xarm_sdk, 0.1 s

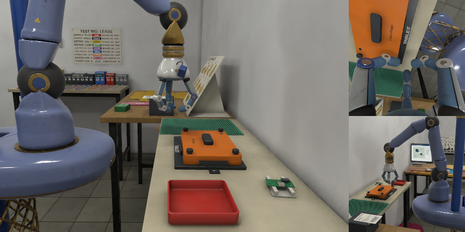R 403 30 904, 0 -1 -100, -96 27 -1, 24, tips 0 -24 133, 16 9 133, -15 9 133. Base. Camera 398 -673 1047, 1 98 -22, 100 -1 1
arm.set_servo_cartesian([402.9, 30.4, 904.0, -179.7, -0.4, -105.9])
arm.set_gripper_position(144)
arm.move_thumb(0.0, -24.3, 133.0)
arm.move_index(15.6, 9.1, 132.8)
arm.move_middle(-15.4, 8.9, 132.8)
base.move(0.0, 0.0, 0.0)

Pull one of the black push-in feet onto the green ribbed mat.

arm.set_servo_cartesian([428.6, 63.5, 894.2, -179.9, -0.1, -97.7])
arm.set_gripper_position(114)
arm.move_thumb(0.0, -18.8, 132.0)
arm.move_index(13.1, 7.7, 131.3)
arm.move_middle(-12.7, 7.2, 131.2)
